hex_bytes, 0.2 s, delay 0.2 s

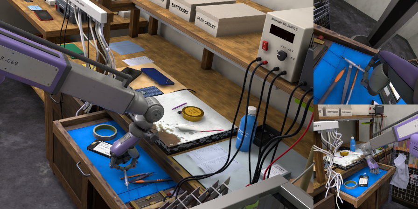R -14 918 1197, 17 98 -7, -96 15 -24, 0, tips 18 39 104, 19 55 103, 7 32 75, -8 28 68, -17 31 59. Camera 934, 5 48 88, 99 -10 0

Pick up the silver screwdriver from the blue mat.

7FC801818800800800FFF80080080080080080080180F7EF8037FD7EB7F77FF7F0
